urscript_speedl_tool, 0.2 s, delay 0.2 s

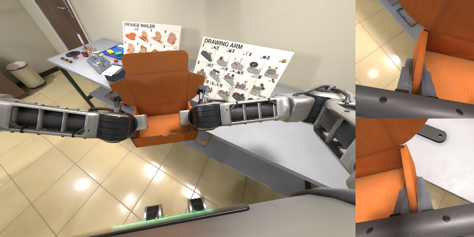R 53 388 318, -9 77 63, 99 0 14, 9. L -165 386 287, -10 76 64, 99 0 15, 9. Base. Head -8 52. Camera 492, 0 78 62, 100 0 0

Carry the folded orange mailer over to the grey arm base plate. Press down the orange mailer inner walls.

speedl(in_tool([0.000, 0.000, 0.000, 0.00, 0.00, 0.00]), a=5) # right
rq_move(255) # right
speedl(in_tool([0.000, 0.000, 0.000, 0.00, 0.00, 0.00]), a=5) # left
rq_move(254) # left
set_base([0.000, 0.000, 0.65])
set_head([0.00, 0.00])
